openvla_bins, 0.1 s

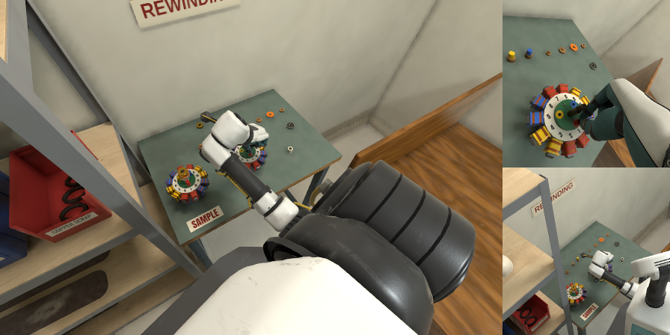R -3 -62 771, 1 57 82, 55 -69 47, 0, tips 11 44 123, 17 51 124, 7 45 64, -10 42 58, -22 41 53. Base. Head -45 55. Camera 1528, 0 -57 -82

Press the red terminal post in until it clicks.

128 128 127 128 128 128 26 128 126 128 128 130 128 128 128 128 128 128 128 128 128 128 128 128 128 128 128
